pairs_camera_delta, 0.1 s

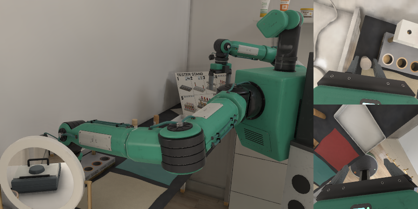R 327 -94 1547, -3 97 26, 83 -12 55, 110. L -319 264 955, -36 86 36, 36 -22 90, 43. Base. Camera 567, 3 -97 -26

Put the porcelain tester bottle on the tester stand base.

R: position x=+0 y=+0 z=+0 rotation rx=+0.0 ry=+0.0 rz=+0.1 | L: position x=+0 y=-1 z=+0 grip=-40
